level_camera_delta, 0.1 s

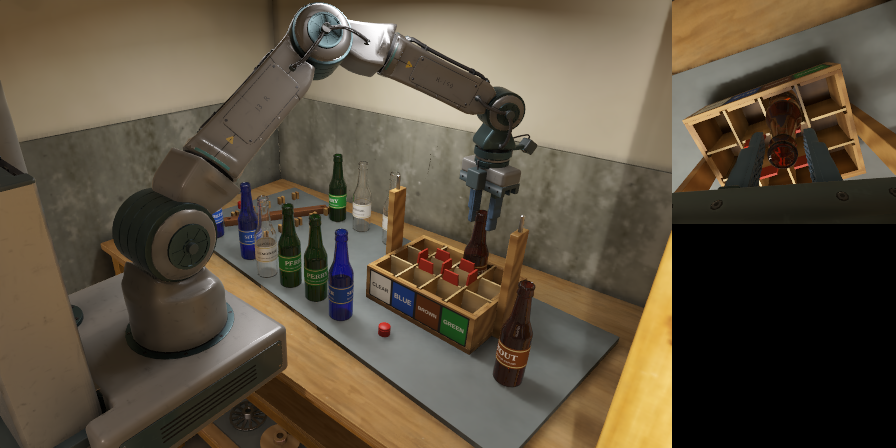R 297 424 882, 0 100 1, 49 1 -87, 38. Base. Camera 1477, 0 44 90, 100 0 0

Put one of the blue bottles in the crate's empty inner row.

R500488500 B500500500
